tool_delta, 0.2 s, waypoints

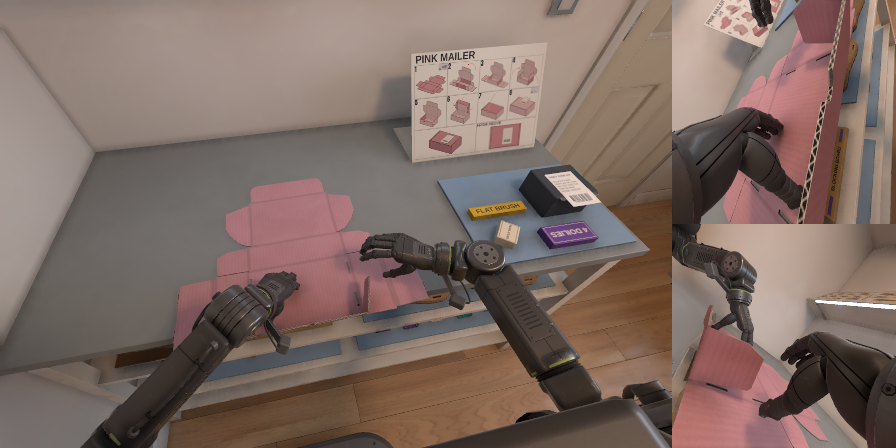R 83 549 344, -69 70 16, -68 -71 16, 63, tips 13 1 105, 18 75 106, 3 78 105, -11 79 102, -23 80 90. L -114 609 284, -13 99 10, -47 3 -88, 81, tips 13 11 102, 18 -89 104, 3 -91 105, -11 -90 102, -24 -88 86. Base. Head -11 50. Camera 622, 0 77 64, 100 0 0

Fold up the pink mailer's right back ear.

R437494497500500500482t500510500i500493500m500488500r500489500l500491502 L501500505505496499492t504496501i500499500m500503501 B500500500
